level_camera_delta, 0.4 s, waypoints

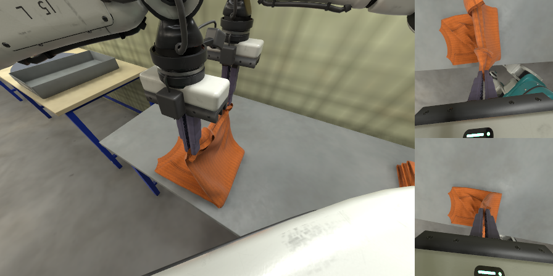R 61 254 385, -1 100 0, 89 1 -45, 7. L -35 255 196, 0 100 0, 89 0 -45, 6. Base. Head -17 49. Camera 1337, 0 75 66, 100 0 0

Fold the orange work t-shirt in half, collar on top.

R537500496500508499499 L524499502500508499499 B500500535 E500500
